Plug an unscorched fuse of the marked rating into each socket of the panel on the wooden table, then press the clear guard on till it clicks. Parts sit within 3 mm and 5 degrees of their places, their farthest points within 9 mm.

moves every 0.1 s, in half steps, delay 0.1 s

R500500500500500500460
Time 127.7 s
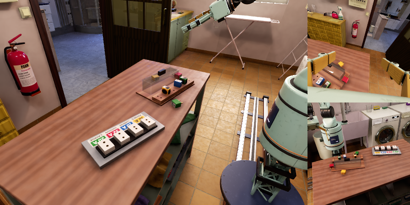C533 R547552536422554532534495594176e634394480

R493510491498496499460
R481526477497490497460
R467546465497478497500
R457562457497462497460
R460572455498450495460
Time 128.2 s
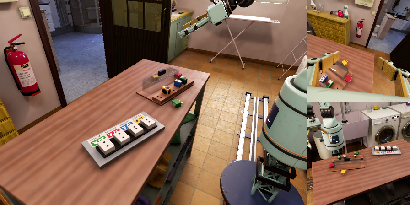C533 R541561529420557519520496598139e628399488

R467574448497442497460
R481570440497438497460
R494570441497436497460
R504566439499434497460
R511562437500434496467
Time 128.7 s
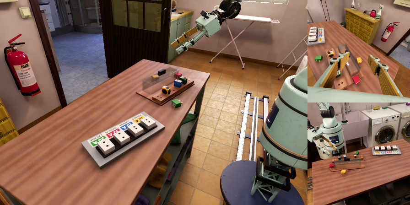C533 R536579514424560475466496594067e618415509

R517558438502434494500
R521554437504434495500
R526558437503438493500
R528566427500442489500
R520558437497458490500
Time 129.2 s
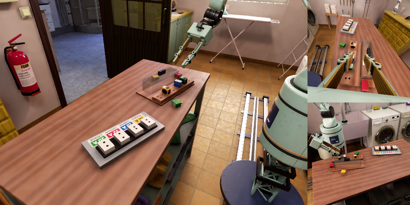C533 R542595496452564440420497560048e604429518

R505544461498480495500
R499524482499494497500
hold
hold
R502498501
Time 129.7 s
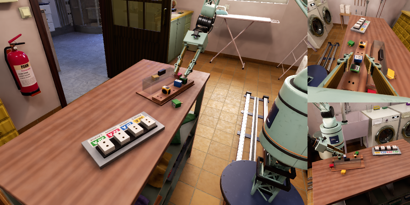C533 R542601490460564435415500553048e598434519

hold
R498508495503500499500
R492518488505500498500
R486530481505498498500
R485538479503498497500
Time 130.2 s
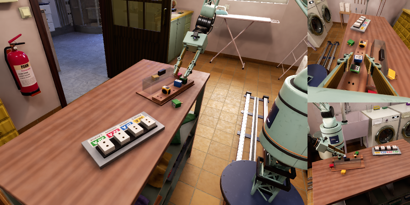C533 R541605488461566436415500552048e595435518

R487538479
R490530483
R495522487
R495516491
R498510495
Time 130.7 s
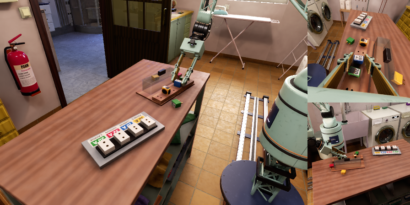C533 R538613484462567436414500552048e588441518

hold
R500500500
hold
R500500500502500501487
hold
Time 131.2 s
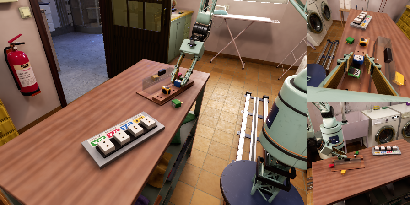C533 R538613484461567437414500552048e588441518

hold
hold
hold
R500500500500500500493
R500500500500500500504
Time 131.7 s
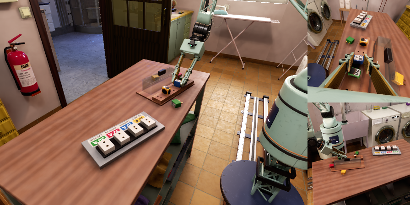C533 R538613484461567437414499552039e588441518

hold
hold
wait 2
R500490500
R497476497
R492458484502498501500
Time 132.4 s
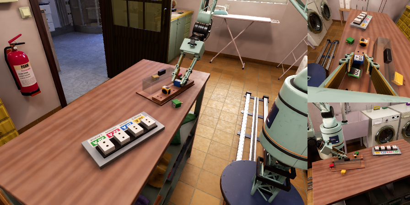C533 R538611484461567437415499552039e589439517

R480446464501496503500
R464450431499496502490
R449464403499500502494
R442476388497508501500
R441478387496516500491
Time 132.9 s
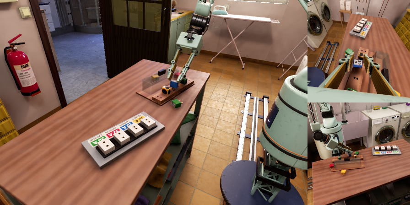C533 R528600464461568438415499552040e584428498

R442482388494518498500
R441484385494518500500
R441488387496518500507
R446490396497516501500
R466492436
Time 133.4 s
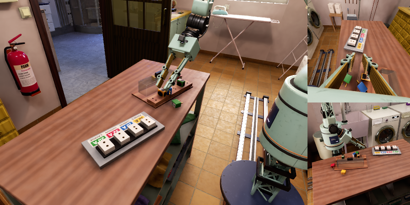C533 R512596435453568444424502565035e574423472

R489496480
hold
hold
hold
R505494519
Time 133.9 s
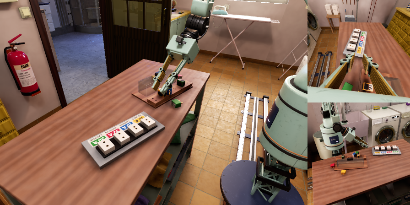C533 R511596432452567444425502566034e573423470

R509488541499498502500
R514488560496488505500
R515492569493476506500
R515498573494466508500
R518498572497458507500
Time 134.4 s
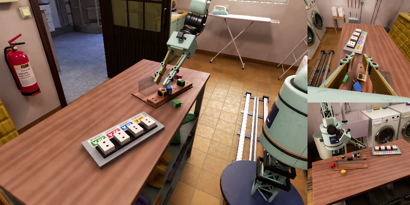C533 R514593447458563435416499554034e577426485

R518502572500452506500
R518504572505446504500
R519506570510444502500
R518512568514446497500
R520528567516450493500
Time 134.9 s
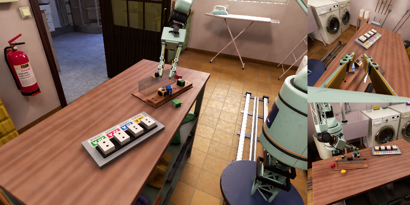C533 R519594466490566426401495509035e575435496

R521542560515458491500
R514540534509476493500
R505526504
R502512490
hold
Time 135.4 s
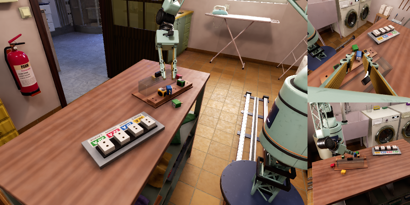C533 R522601474507570429401500490035e569442497

R500500500
hold
R501504498
R499514491501498498500
R498526484
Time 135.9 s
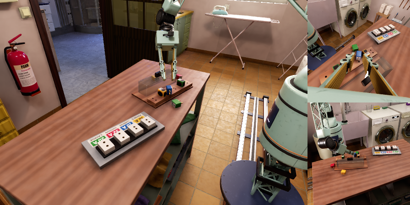C533 R522603473507571430401500489034e568443497

R499536480
R503538477
R502536479
R502528484
R502518490
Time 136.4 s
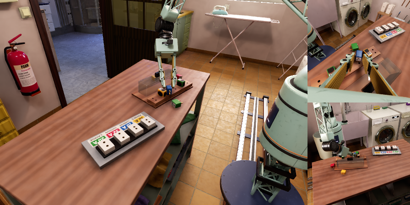C533 R523612468508571430401501489034e563448496

R500514494
hold
R501502498
hold
hold
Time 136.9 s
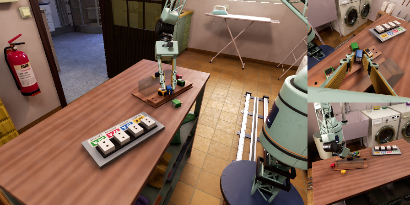C533 R523613467508571430401500489034e562449496

R500500500500500500485
hold
hold
hold
hold
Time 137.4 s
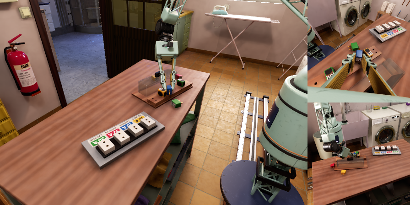C533 R523613467508571430401500489024e562449496

R500500500500500500493
R500500500500500500504
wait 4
R500490500
R500472500502498501500
R500436496509496499500
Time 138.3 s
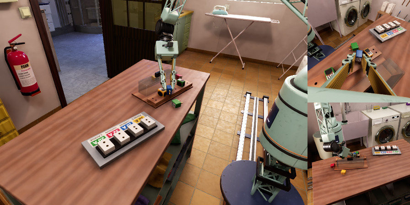C533 R523612467508571430401500489024e563447495

R496406490520490499500
R492394477534482497500
R487404469543476490500
R484424459547474487500
R480444455548476487500
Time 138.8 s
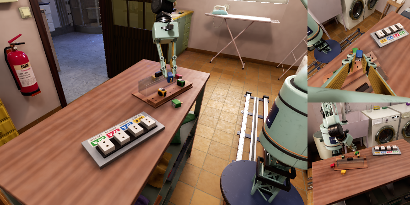C533 R521589462518586452403508477024e573422468

R479458452547480491500
R477468450545480497500
R477474445544480499500
R476482443544482503500
R475488440543482505500
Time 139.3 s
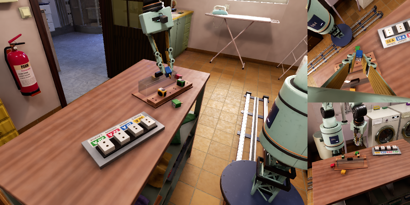C533 R516579449528596495409525467024e574414437

R475492440540482508500
R474498437539480512500
R475502436539480516500
R472506430537480520500
R469508427536478523500
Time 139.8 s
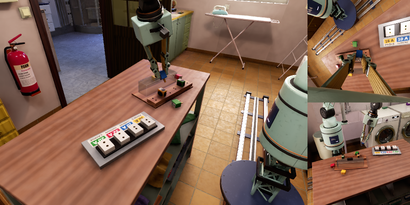C533 R509578433516592535412530462024e575414410

R467514422534476527500
R466518415530472532500
R464526409526470537500
R463530407517470537500
R462534402509470536500
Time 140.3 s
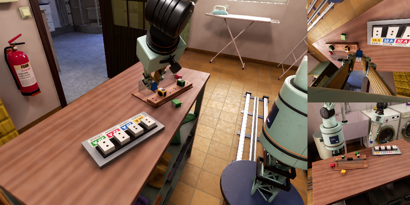C533 R499583411481578559416519449024e576419382

R462542398500470532500
R463552400494474526500
R468564415494480515500
R475566440495486507500
R488550471
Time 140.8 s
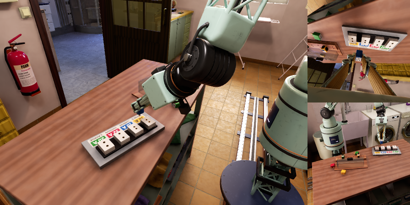C533 R490596386453570554426502433024e572431364

R498528495
R500512504
hold
hold
R502500501
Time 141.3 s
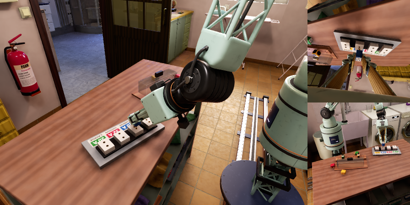C533 R489601384451571551428500431024e570433363

hold
hold
R499504502
R500508504498502499500
R500510504
R499510502
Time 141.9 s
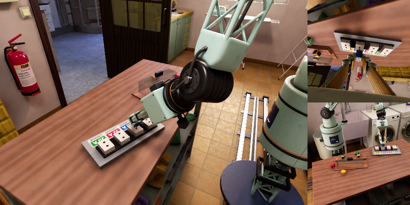C533 R489603385452571551427500432024e569433364

R500510500
R500510500
R500510500
R500510500
R500514500
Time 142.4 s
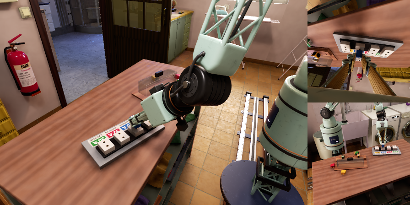C533 R489605385452571551427500432024e567435363

R500516500
R500514500
R500514500
R500518500499500497500
R500520500
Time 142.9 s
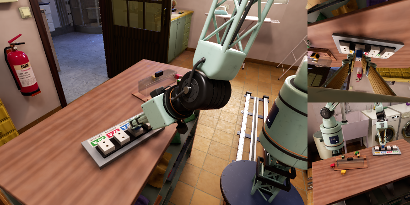C533 R489607385451570552427499431024e566438362

R499520502
R501522503
R501528503
R501532503
R499502502
hold
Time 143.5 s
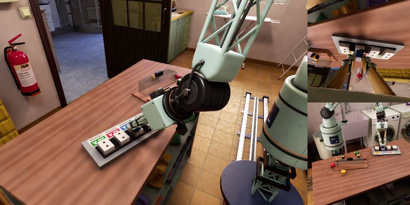C533 R489608385451570552427500431024e566438362

hold
R500502500
hold
R500502500500500500500
R502500501
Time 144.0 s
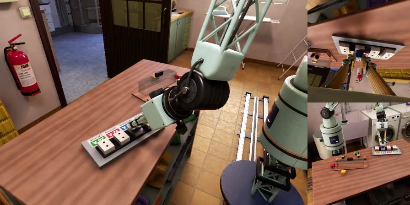C533 R489608385452571551427500431024e566437362

R501498503
hold
hold
R502498501500500500519
hold
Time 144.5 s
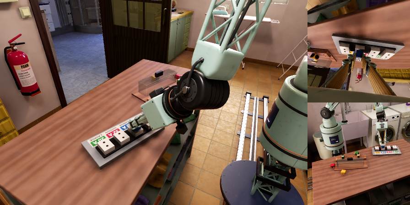C533 R489608385451571551427499431024e566437362

hold
hold
hold
hold
hold
hold
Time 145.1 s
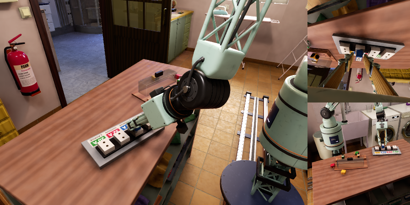C533 R489607385451571551427500431043e566437362

R504488495
R508476490
R515460485
R516454483
R515454485
R512466487
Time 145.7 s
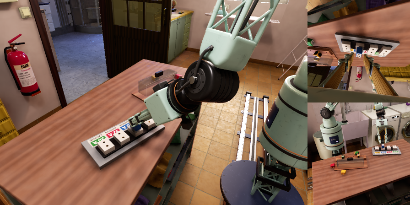C533 R492599382451571551428499431043e574429363

R505484493
hold
R500500500
hold
hold
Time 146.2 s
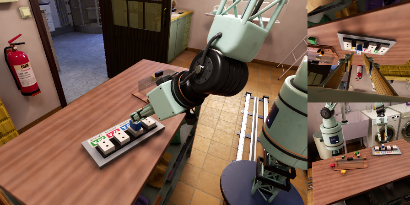C533 R493595380451571551427500431043e576427363

hold
B500503500
B500510500
R498502499 B500521500
B500532500
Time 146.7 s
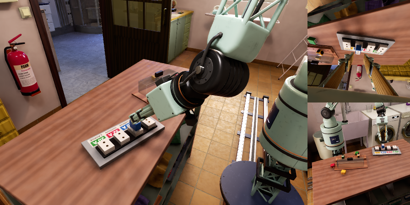C533 R491595377451571551428499431043e574427359

B500542500
B500550500
B500556500
B500560500
B500562500
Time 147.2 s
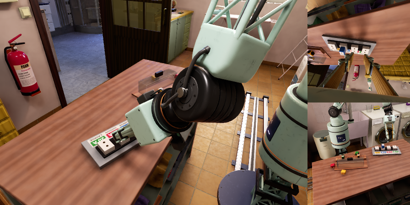C533 R479595352451571551427499431043e562428335

B500563500
B500562500
B500558500
B500551500
B500544500
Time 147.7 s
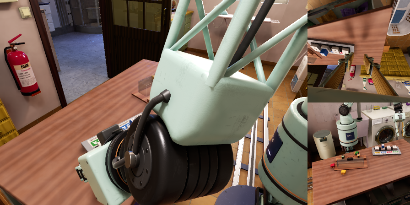C533 R465596324452571551427500431043e548428306

R502498501500500500500 B500536500
R500500500 B500526500
B500514500
hold
R501498503
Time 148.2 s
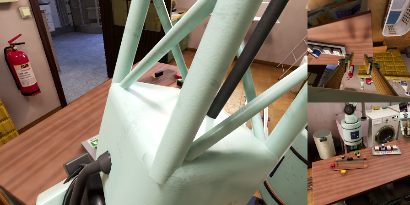C533 R460596313452571552427500432044e542428295

hold
hold
hold
R511500522501502498504
R522500546502506496500
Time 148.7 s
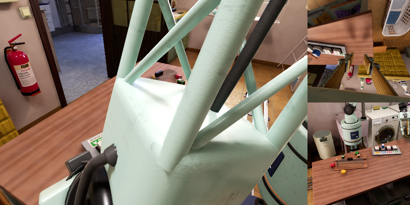C533 R461595315452571552427500432044e542427297

R535498573502512496500
R543500589500518494500
R551502603499528493500
R552504610496536494500
R555502609495542496500
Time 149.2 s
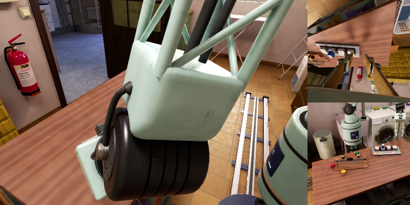C533 R472596339466574558415502447048e541423309

R555502609495544496500
R554504606494546498500
R551504607494548498500
R552504606496550498500
R550504605496550500500
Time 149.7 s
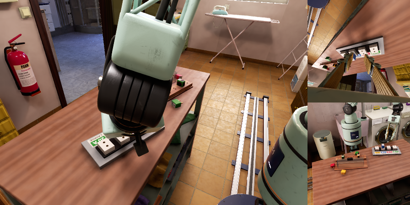C533 R487596367491578562401501485048e536421327

R551506603496550500500
R551504603494550500500
R550506599493550501500
R550506599495552502500
R548506598497552503500
